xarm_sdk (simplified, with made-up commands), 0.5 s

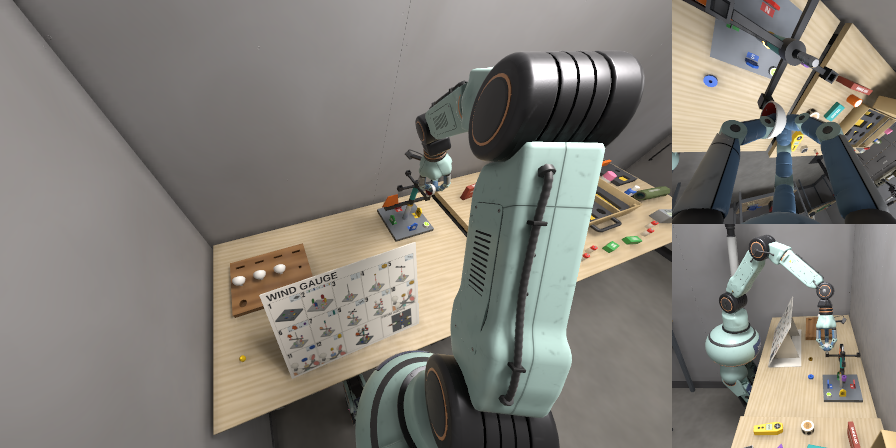R 499 -289 259, 2 -38 -93, -2 -93 38, 1, tips 0 -11 146, 7 4 146, -6 3 146. Base. Camera 43 189 771, 60 -17 -78, -27 -96 0
arm.set_servo_cartesian([498.9, -288.5, 258.9, 157.9, -1.6, -0.8])
arm.set_gripper_position(5)
arm.move_thumb(0.0, -10.6, 146.0)
arm.move_index(6.9, 3.8, 145.9)
arm.move_middle(-5.8, 3.4, 146.2)
base.move(0.0, 0.0, 0.0)

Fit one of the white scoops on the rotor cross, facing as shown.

arm.set_servo_cartesian([496.8, -287.8, 252.5, 157.6, -4.3, -0.8])
arm.set_gripper_position(0)
arm.move_thumb(0.0, -3.0, 142.4)
arm.move_index(0.8, -3.1, 141.7)
arm.move_middle(1.3, -6.4, 140.2)
base.move(-0.1, 0.0, 0.0)
